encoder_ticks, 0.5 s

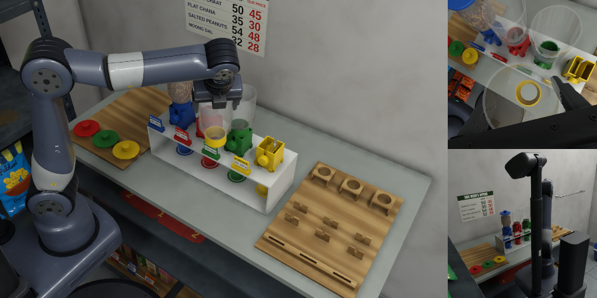R joints 46 19 68 27 93 -88, 427 -236 382, 32 31 -89, 69 -72 -1, 87. Torso joints 541. Base. Camera -262 -751 1053, 59 42 -69, 58 -81 1
2571,2260,2819,2351,3110,1048,87,541,0,0,2048

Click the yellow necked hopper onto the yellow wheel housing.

2570,2500,2502,2355,3177,1084,76,541,0,0,2048
